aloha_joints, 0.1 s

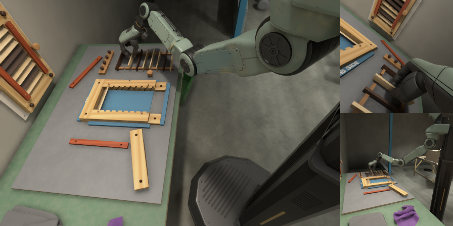R joints 15 45 61 30 -79 -49, 809 -81 63, 5 3 -100, 82 57 6, 1, tips 19 45 149, 31 65 150, 8 65 151, -13 49 73. Torso joints 576. Base. Camera 16 401 746, 44 -38 -81, -74 -66 -10
[0.270, 0.783, 1.062, 0.532, -1.379, -0.859, 0.01, 0.019, 0.045, 0.149, 0.031, 0.065, 0.150, 0.008, 0.065, 0.151, -0.013, 0.049, 0.073, 0.576, 0.000, 0.000, 0.000]

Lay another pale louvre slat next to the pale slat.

[0.260, 0.723, 1.234, 0.566, -1.434, -0.794, 0.00, 0.020, 0.055, 0.146, 0.030, 0.061, 0.149, 0.007, 0.060, 0.148, -0.013, 0.050, 0.070, 0.576, 0.000, 0.000, 0.000]
